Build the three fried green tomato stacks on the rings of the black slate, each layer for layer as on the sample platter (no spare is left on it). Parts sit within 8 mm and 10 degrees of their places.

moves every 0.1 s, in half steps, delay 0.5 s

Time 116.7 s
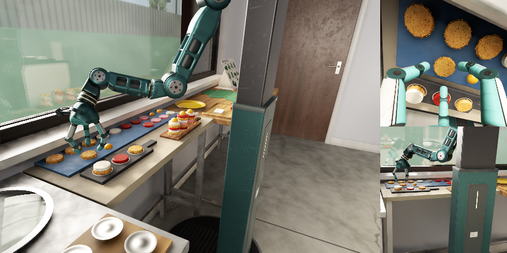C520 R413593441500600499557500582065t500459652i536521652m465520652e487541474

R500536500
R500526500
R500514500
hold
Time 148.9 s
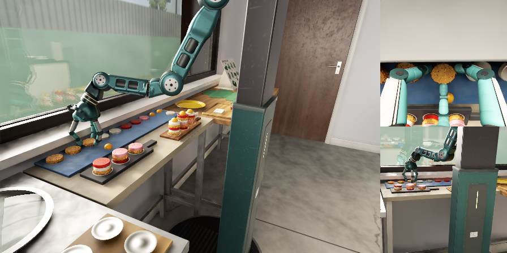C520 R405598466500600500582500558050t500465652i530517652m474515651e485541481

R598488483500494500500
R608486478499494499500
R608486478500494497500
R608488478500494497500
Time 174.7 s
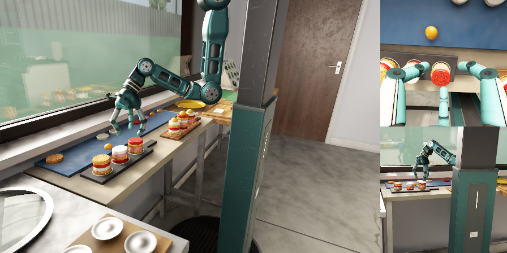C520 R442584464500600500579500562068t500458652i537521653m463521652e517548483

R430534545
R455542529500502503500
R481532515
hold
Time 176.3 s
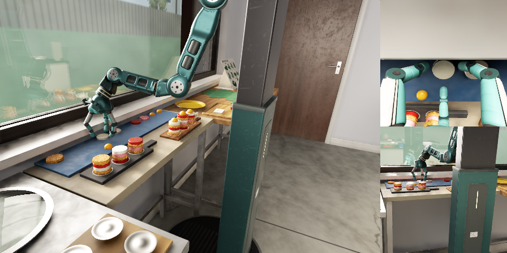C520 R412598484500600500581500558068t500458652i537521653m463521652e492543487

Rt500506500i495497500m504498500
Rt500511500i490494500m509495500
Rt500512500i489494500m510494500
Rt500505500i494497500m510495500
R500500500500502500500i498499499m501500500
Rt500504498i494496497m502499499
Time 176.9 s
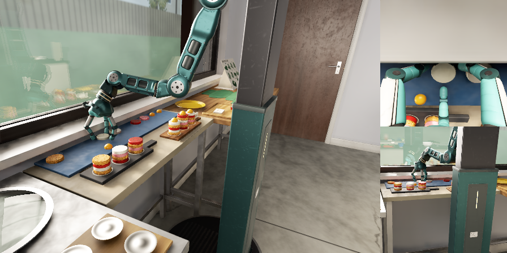C520 R412600484500600500581500558068t500458652i537521653m463521652e492543486

Rt500506498i492495497m502499498
R499498501t500508498i490494497m505497498
R503488500i491495498
R508476497
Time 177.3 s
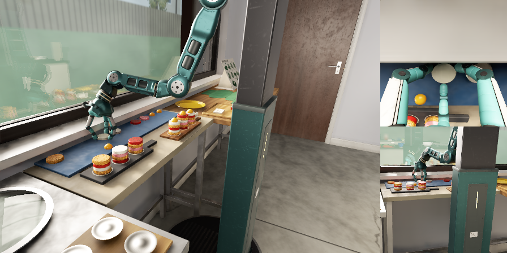C520 R412600484500600500581500558050t500466653i530517653m473515652e492543486

R518464492
R522456485500498500500
R509466465500492500500
R491480444500488500500
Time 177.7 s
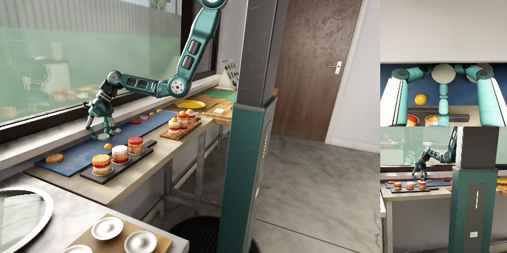C520 R412600484500600500582500558047t500467652i529517652m474515651e492543486

R481486416500486497500
R482484398499486499500
R494482387500484500500
R506480388500484500500
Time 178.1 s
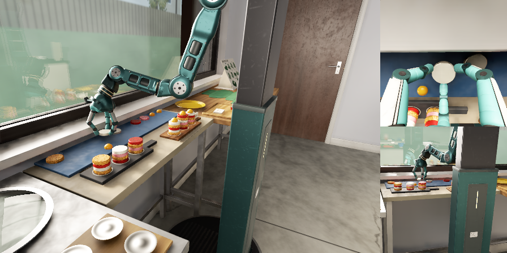C520 R415592482499600500581501558047t500467653i529517652m474515651e495544485

R524480390500484500500
R536480393499486501500
R552482399497486500500
R561480407499486499500
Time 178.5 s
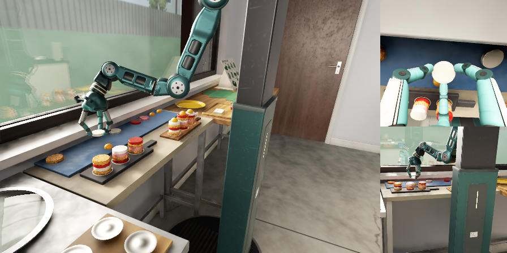C520 R412589464500600500575500566047t500467653i529516652m474515651e490543480

R569482411500484500500
R572486414500484500500
R562496427499488499500
R545506444499492499500
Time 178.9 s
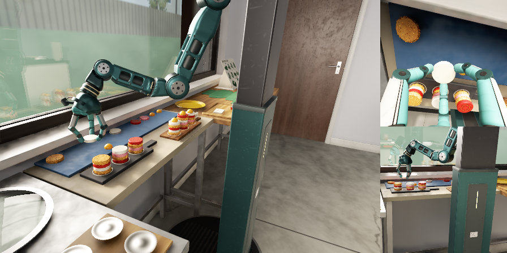C520 R417585441500600500567500574047t500467653i529516652m474515651e491542473

R525518469
R509528490
R500526500
R499520501
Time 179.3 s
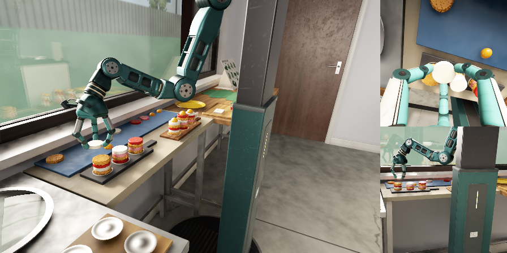C520 R431582423500600500559500581047t500467653i529516652m474515651e496543469

hold
hold
hold
Rt500504499i496497499m501499500
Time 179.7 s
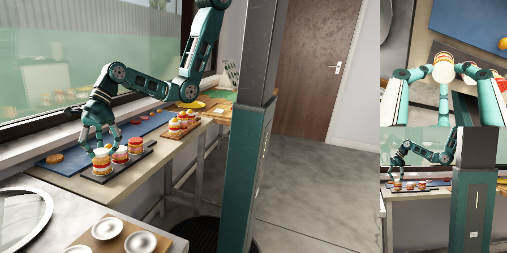C520 R435586417500600500557500582047t500467653i529516652m474515651e498544468

R500500500500502500500t500501500i499500500m501500500
Rt500499500i501500500m499500500
R500500500500502500500t500498500i501501500m498501500
R500498500t500498500i502501500
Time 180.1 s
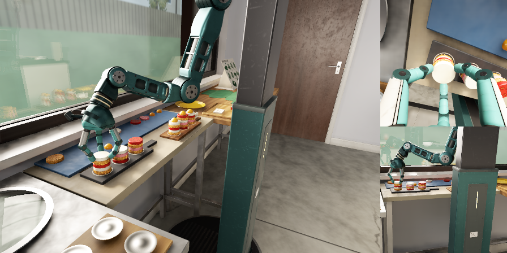C520 R435588417500600500557500582047t500467653i529516652m474515651e498544468

R499492501500502500500t500497500i502501500m497502500
R495476503t500492500i507504500m492505501
R483460504500504500500m492505501
R454458513500510500500m493504501
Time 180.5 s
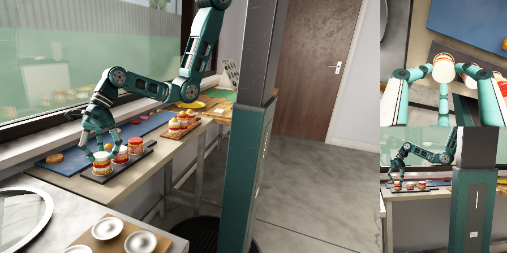C520 R435588417500600500558500582050t500466653i530517653m474515651e498544468

R425466521500516500500
R401476527500520500500
R390486530500520500500m499501500
R388504532500520500500
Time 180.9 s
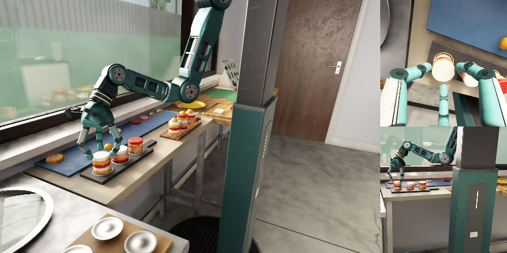C520 R434583418500600500559500581063t500459653i535520653m467519652e497544468

R391520532501520501500
R398542530501520501500
R409560526500518503500
R430566521500514503500
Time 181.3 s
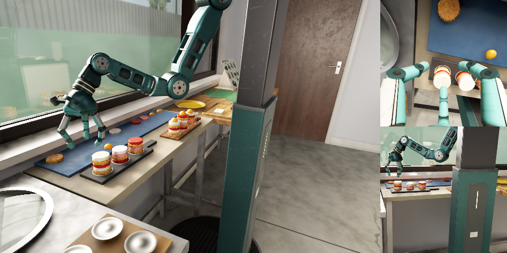C520 R415578423501600500569500572068t500457653i537522653m464521652e484538465

R451558513500512503500
R476536506
R493514502
hold
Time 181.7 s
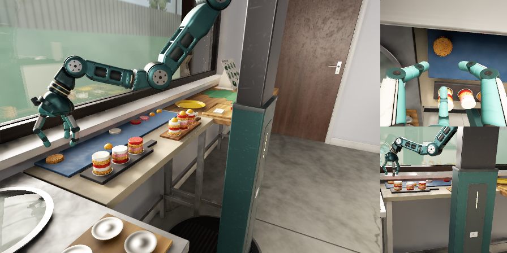C520 R395586430501600500578499562069t500457653i537522653m463521652e470529464

hold
hold
hold
hold
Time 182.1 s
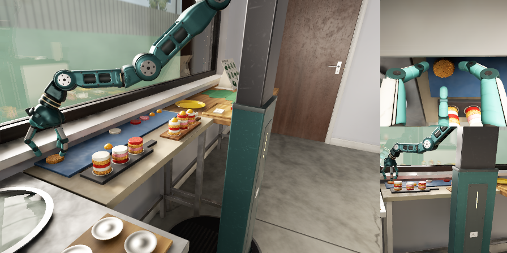C520 R388594432500600500582500558069t500457653i537522653m463521652e464524463

hold
hold
hold
R500516500t500501500i499499500
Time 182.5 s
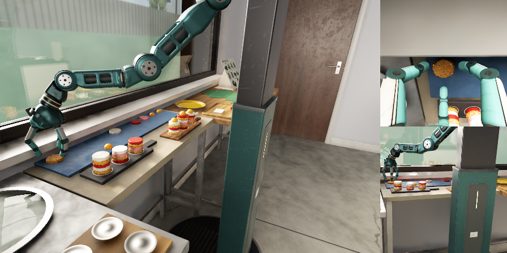C520 R388594431500600500581500558069t500457653i537522653m463521652e464524463

R501532501
R500536500
R500526500
R500512500
hold
R500500500
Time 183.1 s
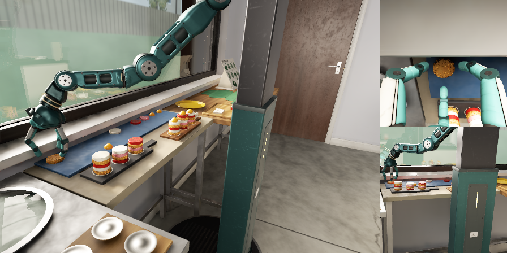C520 R388596431500600500581500558069t500457653i537521653m463521652e463524463

hold
hold
Rt500504499i497498499m502499500
R500500500500498500500t500509499i492495499m507496500
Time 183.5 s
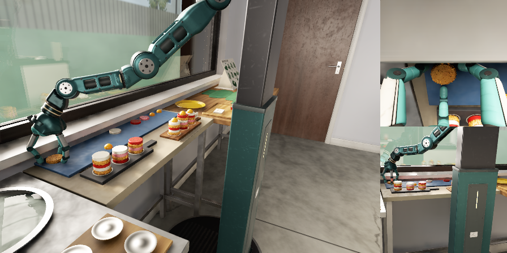C520 R388600432500600500581500558068t500458653i536521653m463521652e462522463

Rt500512500i490494500m510494500
R500500500500502500500t500501500i498499500m502499500
Rt500503499i495497499m504497499
Rt500504498i493496497m505497498
R499500501
R499498501t500506499i493496498m507496498
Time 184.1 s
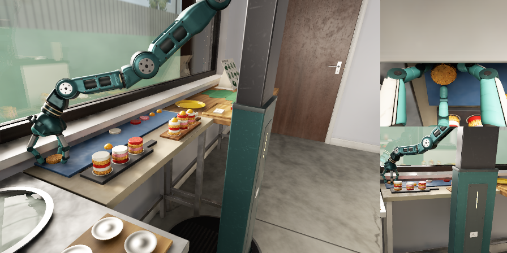C520 R388600431500600500581500559058t500463652i532519652m467519652e462522463

R503488500
R510476495
R518462492
R526454491500498500500
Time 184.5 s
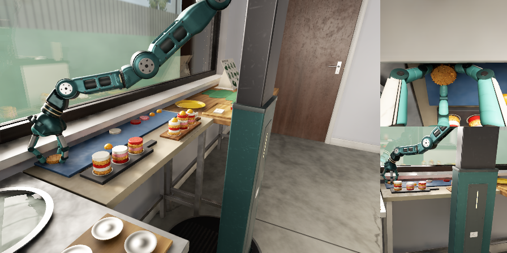C520 R388600431500600500582500558052t500466652i529517652m470517652e462522463

R541464502500496500500
R555478514500492500500
R574486523500492497500
R586482526500492497500
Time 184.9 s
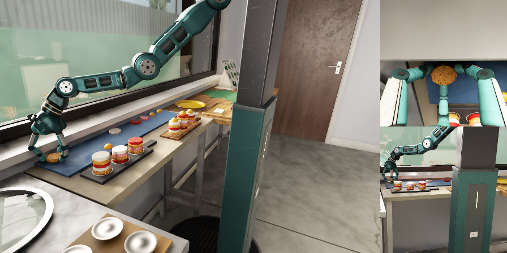C520 R389597431500600500582500558051t500467652i529517652m471517652e465525463

R595480526500490500500
R598480523500490500500
R599480519501490499500
R598478513501492499500
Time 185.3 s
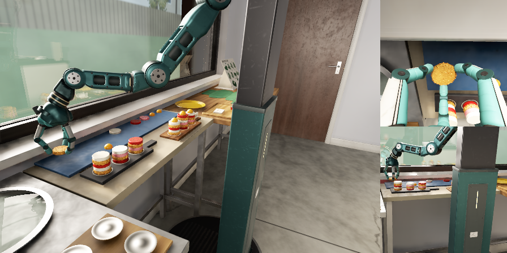C520 R398591432499600500579501561050t500467652i529517652m471517652e476535467

R598480504500492497500
R596482497499492499500
R582492495500492500500
R563504495501494499500
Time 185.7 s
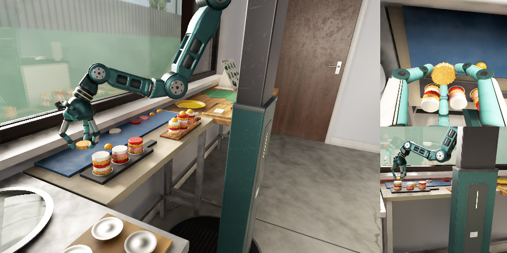C520 R418587437499600500576501566050t500467652i529517652m472516652e494543473

R535518497
R511528499
R500528500
R499520501
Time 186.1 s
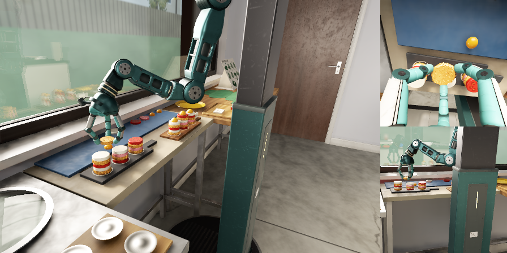C520 R438583437499600500572501570049t500467652i529517652m472516652e508547477

R500510500
hold
hold
hold
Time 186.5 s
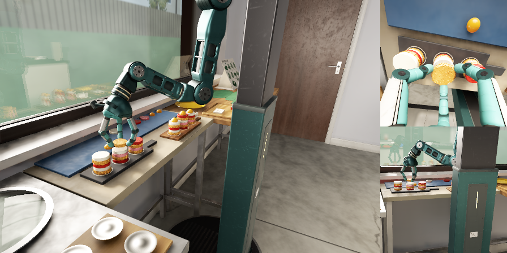C520 R444587437500600500570500571049t500468652i529517652m472516652e512548479

Rt500503499i495497499m504499499
R500500500500502500500t500501500i498499500m501500500
Rt500499500i501500500m499500500
R500500500500504500500t500498500i501501500m499501500
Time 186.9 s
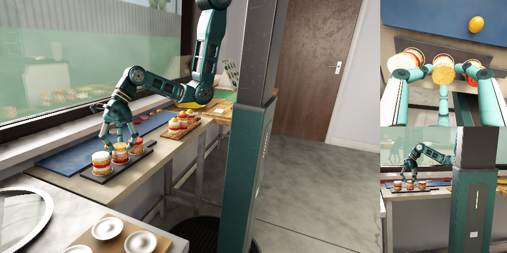C520 R444589437500600500570500571049t500468652i529517652m472516652e513548479

R500496500t500498500i502501500m498501500
R499492501t500497500i502501500m498501500
R496478504t500494500i505503500m495503500
R494466513t500493500i506503500m494503500
R484468539500502500500t500494500
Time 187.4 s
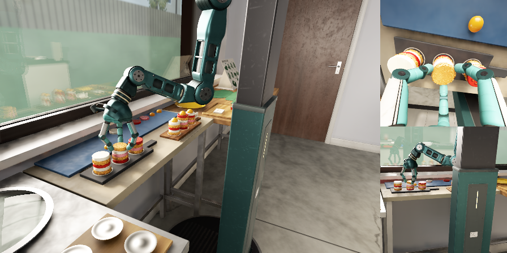C520 R444589437500600500571500570052t500466652i530517652m471517652e513548479

R475482567500506500500
R467498588500508500500
R464510594500506500500
R463518598500506500500
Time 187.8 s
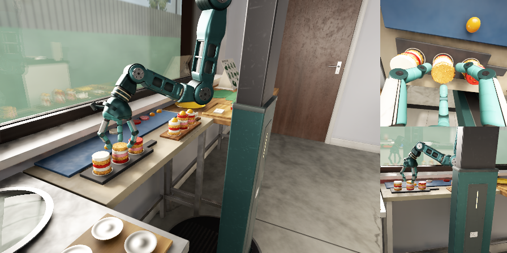C520 R443585438500600500572500570062t500461652i534520652m466519652e512548479

R462518597500506500500
R463518596501506501500
R463516596501506501500
R463516596503506500500
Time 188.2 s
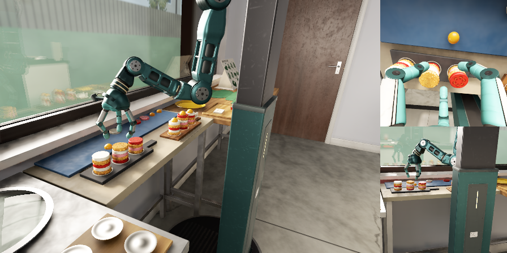C520 R437583454500600499575500566068t500458652i536521652m464521652e511548481

R462516597501508499500
R463518596500508500500
R464522594501506501500
R470524578501504501500
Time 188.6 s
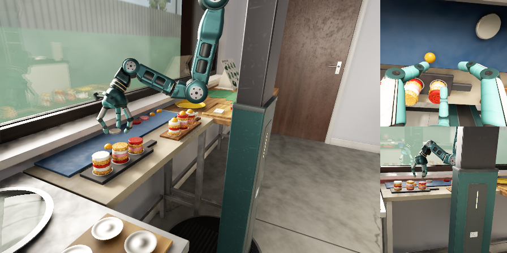C520 R430587474500600499577501563068t500458652i537521652m464521652e507547484

R478524558
R489516530
R495506509501502501500
hold
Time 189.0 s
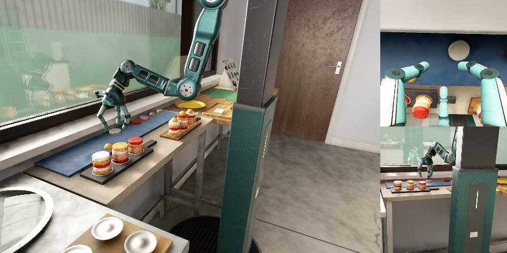C520 R423591494500600499581500559068t500458652i537521652m464521652e500546488

hold
hold
hold
R500514500
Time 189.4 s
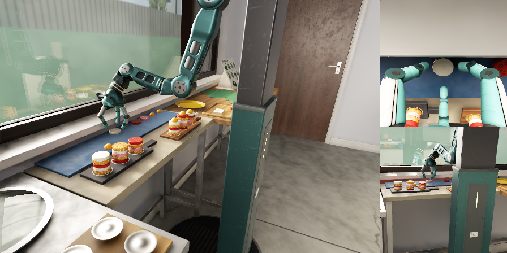C520 R420594502500600500581500558068t500458652i537521652m464521652e496544491

R500528500
R501532501
R501526501
R500516500
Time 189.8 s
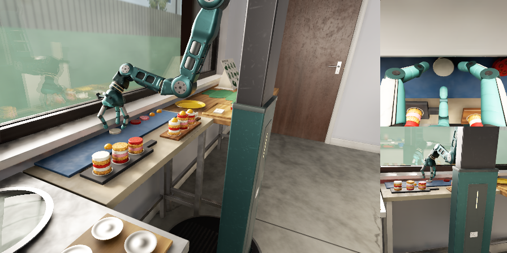C520 R420594501500600500582500558068t500458652i537521652m464521652e497545491

hold
hold
hold
R500500500500498500500t500505500i496497500m504498500
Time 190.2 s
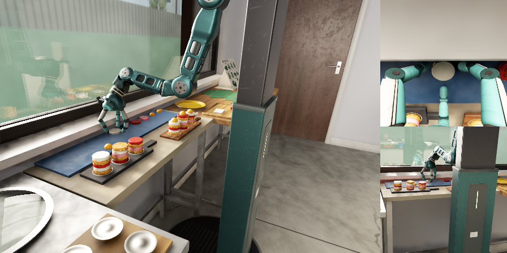C520 R420600501500600500582500558068t500458652i537521652m464521652e497545491

Rt500511500i491495500m509495500
Rt500511500i490494500m510494500
Ri494496500m506497500
R500500500500502500500t500501499i496498499m502499499
Rt500503498i493496497m503498498
hold
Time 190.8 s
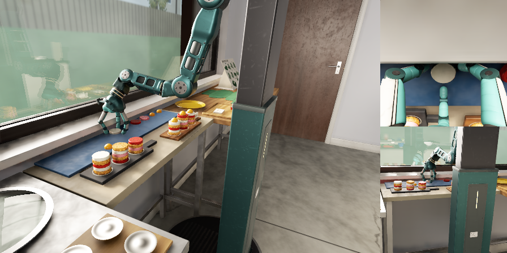C520 R420600501500600500581500558064t500460652i535520652m465520652e497545491

R500498500t500507499i492495498m505497499
R503488500
R508474497
R517462493
